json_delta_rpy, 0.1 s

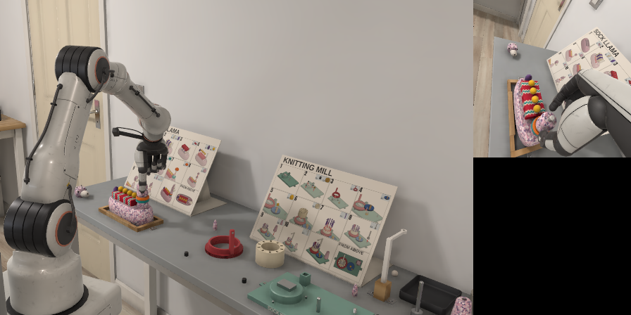R 696 169 968, -6 6 -100, 85 53 -2, 29, tips 21 32 177, 22 102 178, 9 62 103, -14 57 92, -30 56 82. Base. Camera -669 -732 1552, 89 36 -29, 39 -92 3

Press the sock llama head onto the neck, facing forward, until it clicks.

{}
